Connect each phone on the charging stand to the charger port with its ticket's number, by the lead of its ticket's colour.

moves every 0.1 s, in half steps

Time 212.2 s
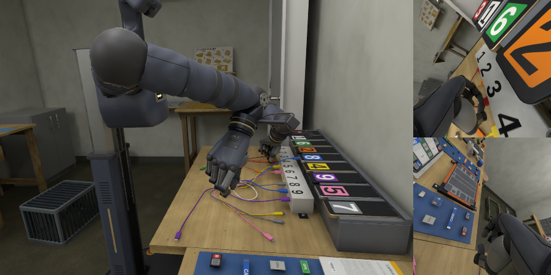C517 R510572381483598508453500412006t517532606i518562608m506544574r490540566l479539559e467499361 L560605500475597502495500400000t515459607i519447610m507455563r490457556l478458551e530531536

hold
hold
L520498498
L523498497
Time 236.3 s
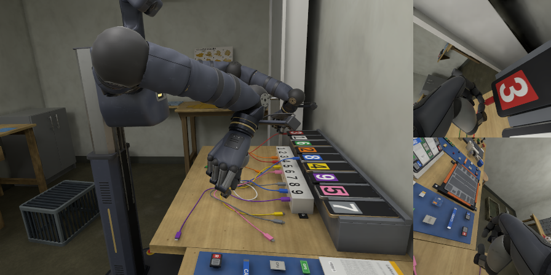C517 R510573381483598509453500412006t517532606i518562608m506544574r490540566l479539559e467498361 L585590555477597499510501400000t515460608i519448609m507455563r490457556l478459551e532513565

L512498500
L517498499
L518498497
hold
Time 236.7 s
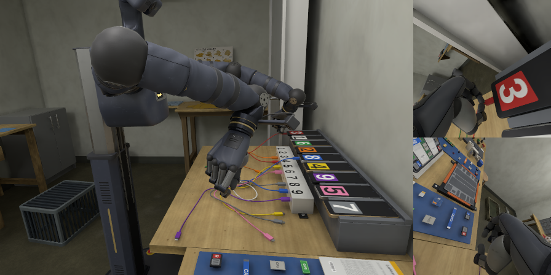C517 R510572381483598508453500412006t517532606i518562608m506544574r490540566l479539559e468498361 L585590555477597499510501401000t515459608i519448610m507455563r490457556l478459551e533514564

hold
L503500499500500500500t507474477i507526475
L489500503501500503500t506483487i505518484m500500502r500501502l501500501
L486500503t504498495i501501494m500501504r500502506l501502503
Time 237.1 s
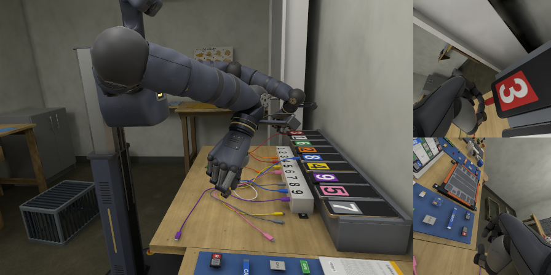C517 R511573381483598509453500412006t517532606i518562608m506544574r490540566l479539559e467498361 L584590555476597499510502401000t515460608i519448609m507455563r490458557l478459552e532513565

R500500500 L489500503t502508498i499490498m499501510r500502508l501502505
Lt503509499i499489499
L495494501t501506501i499493502r500500504
L494484499499508497500t500505501i499496501m500500502r500500502l500500502
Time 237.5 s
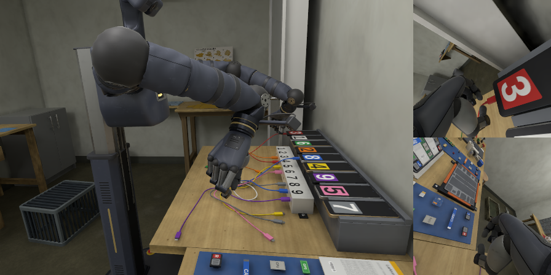C517 R511573381483598509453500412006t517532606i518562608m506544574r490540566l479539559e467498361 L583590555475597500510502401005t518467606i518438607m506456573r490460565l479461557e532512567

L490474494499516495500
L469474477497508493500t500502500m500500501l500500502
Re500502500 L450480456499494495500e495474516
L437494434499476497500
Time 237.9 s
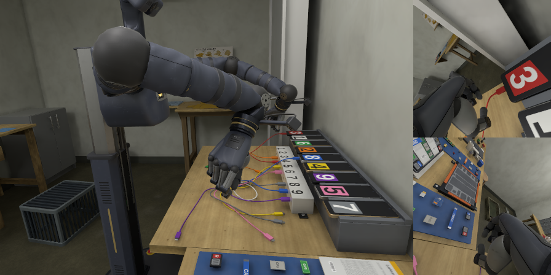C517 R511573381483598508453500412006t517532606i518562608m506544574r490540566l479539559e468498361 L576585550480598499506500400008t518470607i518436608m506457574r490460566l478461559e531506573

L431506421500460500500l501500501
L426516414499452502500e509508470
L422516412499450502500e509502466
L421514413499450502500e509508470
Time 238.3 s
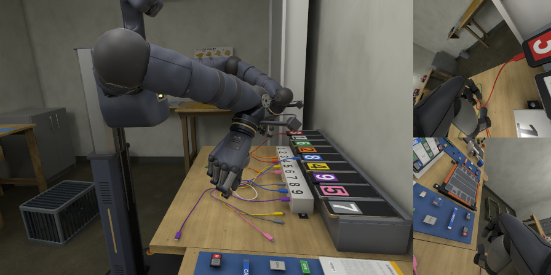C517 R511573381483598509453500412006t517532606i518562608m506544574r490540566l479539559e467499361 L561587532482598493538500407008t518470607i518436608m506456574r490460566l479461560e532507567

L421514411499450502500e504522477
Re502496501 L422516409499450502500e502526480
L421516411499448502500e502524480
L421516411499450502500
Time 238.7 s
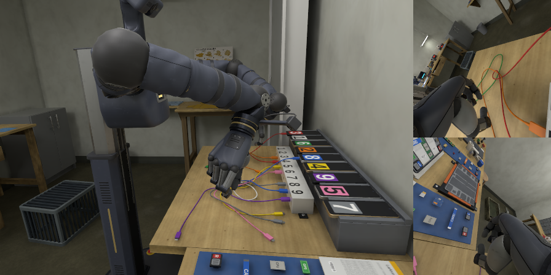C517 R511573381483598509453500412006t517532606i518562608m506544574r490540566l479539559e467498361 L543590513486598487569500428008t518470607i518436608m506456574r490460566l479461560e533512562

L421516411499450502500
L422516409497450501500
L424516413497452501500e497534489
L436516427499456502500
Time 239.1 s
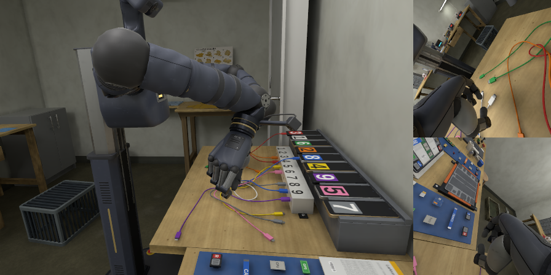C517 R511573381483598509453500412006t517532606i518562608m506544574r490540566l479539559e467499361 L528593496491598483588500453008t518470607i518436608m506456574r490460566l479461560e533518558

L451516445499462502500
L471520466498470499500
L487522483498476499500
L496516495497486501500
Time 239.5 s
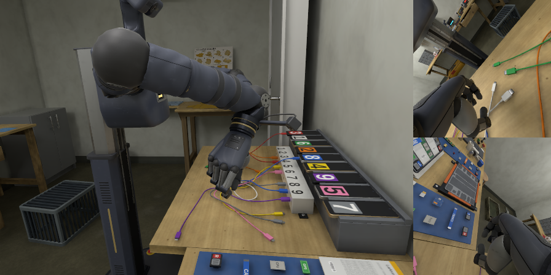C517 R511573381483598509453500412006t517532606i518562608m506544574r490540566l479539559e467499361 L519598485496598481598500479008t518470607i518436608m506456574r490460566l479461560e533522557

hold
hold
L500500500500500500500
L500502500
L501510510500498500500
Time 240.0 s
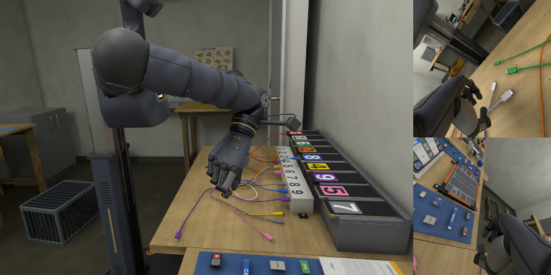C517 R511573381483598509453500412006t517532606i518562608m506544574r490540566l479539559e467499361 L519599485496598481598500481008t518470607i518436608m506456574r490460566l479461560e532523558

L500520519
L501534526502496501500
L501544526
L500536516
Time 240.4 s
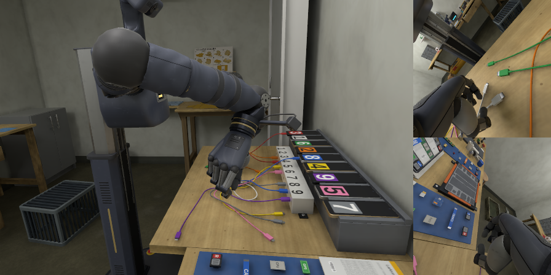C517 R511573381483598509453500412006t517532606i518562608m506544574r490540566l479539559e467499361 L520604490496598481599501484008t518470607i518436608m506456574r490460566l479461560e531526561

L500522504
L500516500
L500514500
L500508500
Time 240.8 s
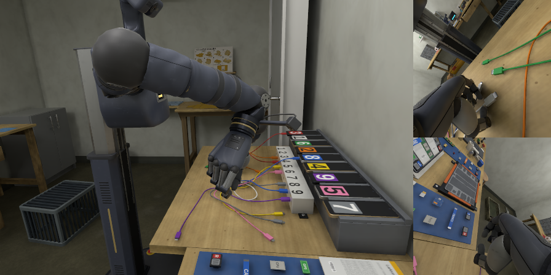C517 R511573381483598509453500412006t517532606i518562608m506544574r490540566l479539559e467499361 L520609491496598481599501484008t518470607i518436608m506456574r490460566l479461560e531529561

hold
L500502500
Lt500496500i501504500
Lt500495500i501505500
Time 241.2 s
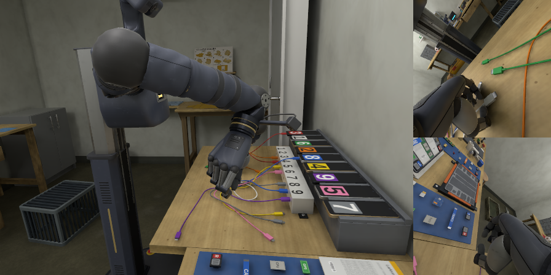C517 R511573381483598509453500412006t517532606i518562608m506544574r490540566l479539559e467499361 L519610491496598481599501484006t518468607i518437608m506456574r490460566l479461560e531529561

hold
Li500505500
Lt500499500i500505500
Lt499498500i500505500
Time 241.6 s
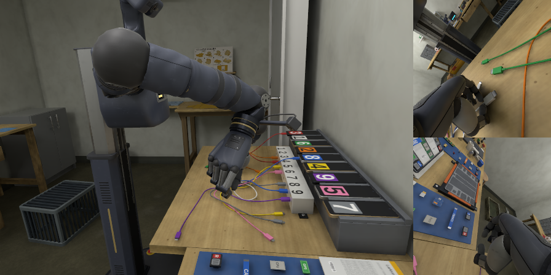C517 R511573381483598509453500412006t517532606i518562608m506544574r490540566l479539559e467499361 L520610491496598481599501484000t518465607i519444608m506457574r490460566l479461560e531529561

Lt500498500i501505500
Lt500497500i501505500
Lt500497500
Lt500501499i500501499
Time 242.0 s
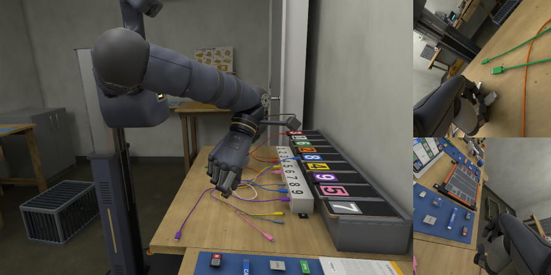C517 R511573381483598509453500412006t517532606i518562608m506544574r490540566l479539559e467499361 L520610491496598481599501484000t517462607i519448609m506457574r490460566l479461560e531529561

Lt501496497i501505497m500500499r500500499l500500499
Lm500500498r500500498
Ll500500498
Lt500495498i500505497m500500498r500500498
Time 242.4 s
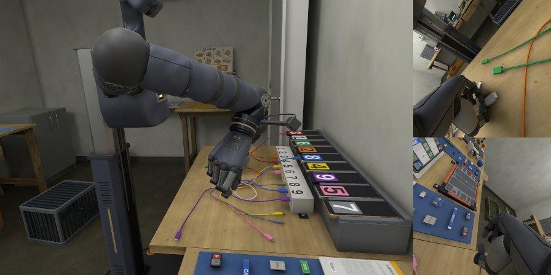C517 R511573381483598509453500412006t517532606i518562608m506544574r490540566l479539559e467499361 L520610491496598481599501484000t518463606i520449608m506457572r490460564l479461558e531529561

Lt500494498i500506497m500500498r500500498l500500498
Lt501493497i501506496m500500497r500499498
Li501507496r500499498l500499498
Lt501492496i502508495m500500497r500499498
Lt501491496r500499497l500499498
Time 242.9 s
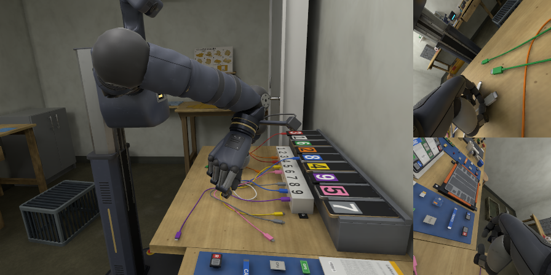C517 R511573381483598509453500412006t517532606i518562608m506544574r490540566l479539559e467499361 L520610491496598481599501484000t517462606i519449608m506456569r490459561l478460555e531529561

hold
Lt501490495i502509494m500499498l500500498
hold
Lt502489494i503511493r500500498
hold
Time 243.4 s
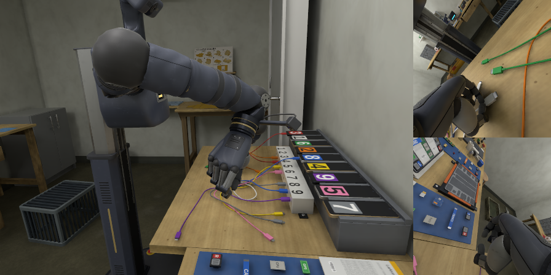C517 R511573381483598509453500412006t517532606i518562608m506544574r490540566l479539559e467499361 L520610491496598481599501484000t517462607i519449608m506455566r490458559l478460553e531529561

L500486500t502488493i503512492m500500498r500499498l501499499
L500468500499500497500t502487492i503512491
L507458509499510497500
L515458521501522498500
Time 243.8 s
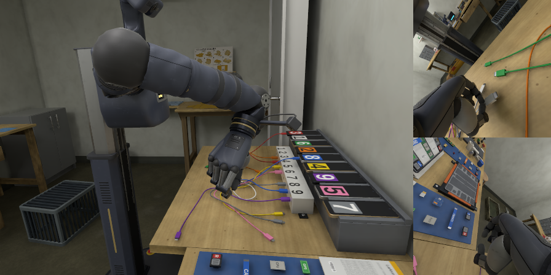C517 R511573381483598509453500412006t517532606i518562608m506544574r490540566l479539559e467499361 L520604492497598481598500481000t517462607i519449608m506455564r490457557l479459552e531525562

L524466533500536500500
L531478542500548500500t502486492i503513491m500500499r500500499l500500499
L535484547502554501500t502484490i503515489
L535484547502556501500t503483489i504515488
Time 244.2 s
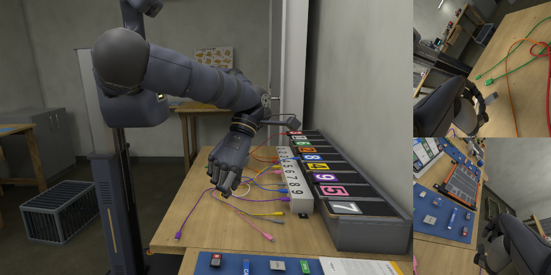C517 R511573381483598509453500412006t517532606i518562608m506544574r490540566l479539559e467499361 L526599500490598483586500450000t517462607i519449609m506455563r490457556l479459551e532520561

L538486546501556498500i504516488
L539488544501558498500t503482488i504516487m500500501r499500500l500500501
L542492544500558500500i504517487
L544496543500556500500t503481487i504517486r500500501e503476495
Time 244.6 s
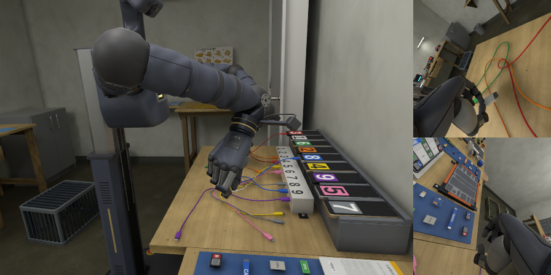C517 R511573381483598509453500412006t517532606i518562608m506544574r490540566l479539559e467499361 L535596510484598488557499418000t517462607i519449608m506455564r490457556l478459552e533516560

L547502542503556499500i504518486
L549504539503556499500t503480486i504518485
L549506539500556500500i504519485
L549506539500556500500t503479485i504519484m500500501
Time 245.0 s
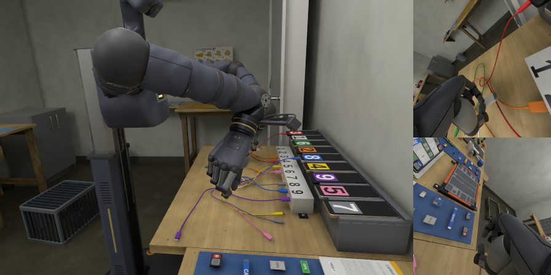C517 R511573381483598509453500412006t517532606i518562608m506544574r490540566l479539559e467499361 L545597519481598496518500402000t517462607i519449608m506455564r490457557l478459552e533512560

L547512535500550500500i505520484
L546520528500542500500t504478484i505520483
L539528516501528498500
L527534505501514498500t504477483i505521482m500500499
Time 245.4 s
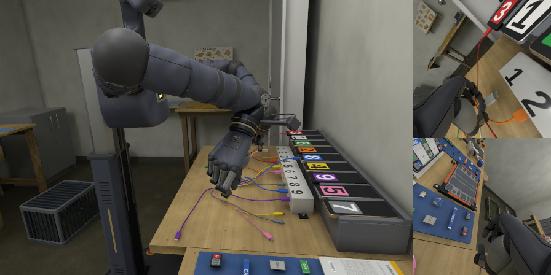C517 R511573381483598509453500412006t517532606i518562608m506544574r490540566l479539559e467499361 L555601526480598502487500401000t517462607i519449608m506455565r490457557l478459552e533512561

L516526500t504476483
Lt504478485i505520484r500499499l500500499
L500502500t503482488i504517487m500499498r500499498l500499498
Lt502486491i503514490
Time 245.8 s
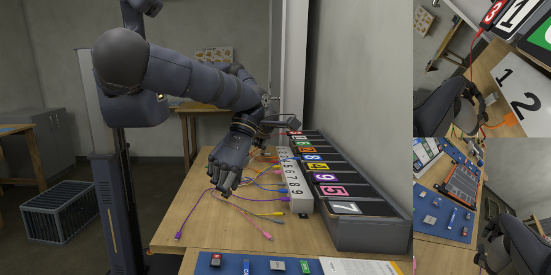C517 R511573381483598509453500412006t517532606i518562608m506544574r490540566l479539559e467499361 L558605526481598503485500401000t517461607i519449609m506455563r490457556l478458551e533514559

hold
L505498499500496500500
L510496499499494502500
L515498498499494502500
